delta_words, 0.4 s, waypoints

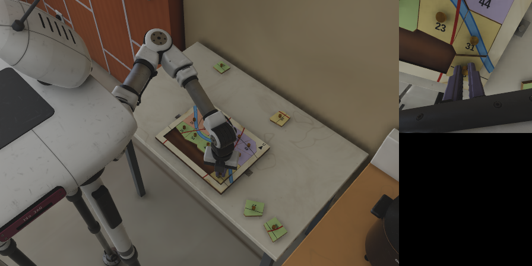R 60 1186 692, 0 100 0, 98 0 -21, 10. Base. Camera 1223, -1 81 59, 100 1 0

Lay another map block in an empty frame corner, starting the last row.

R down 6 near 1 close 10
